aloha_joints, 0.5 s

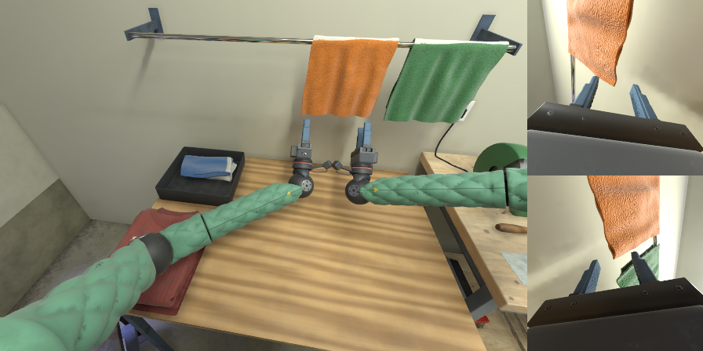R joints 80 51 -115 102 -65 -95 39, 851 -335 1117, 70 -10 71, -70 10 71, 56. L joints 47 10 -68 82 -94 -63 26, 887 -150 1109, 69 -10 71, 70 -11 -70, 57. Torso joints 766. Base. Head 0 41. Camera 149 -5 1532, 75 0 -66, 0 -100 0
[0.822, 0.175, -1.187, 1.432, -1.646, -1.094, 0.445, 0.52, 1.396, 0.898, -2.003, 1.778, -1.139, -1.661, 0.672, 0.51, 0.766, 0.000, 0.000, 0.000, 0.002, 0.716]

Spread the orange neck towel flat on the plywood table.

[0.870, 0.150, -1.162, 1.385, -1.622, -1.056, 0.453, 0.52, 1.432, 0.891, -1.976, 1.743, -1.104, -1.601, 0.686, 0.51, 0.765, 0.000, 0.000, 0.000, 0.005, 0.717]
